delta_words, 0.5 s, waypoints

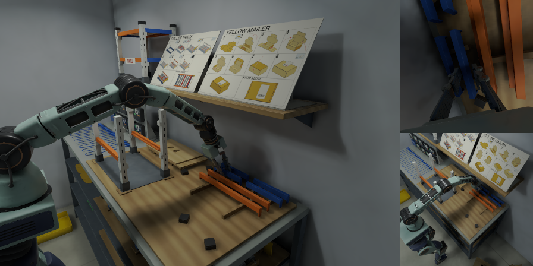R 123 514 1017, 38 90 21, -71 43 -56, 31. Base. Camera 568, 0 30 95, 100 -1 0

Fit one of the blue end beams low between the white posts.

R right 0 tipaway 0 close 31
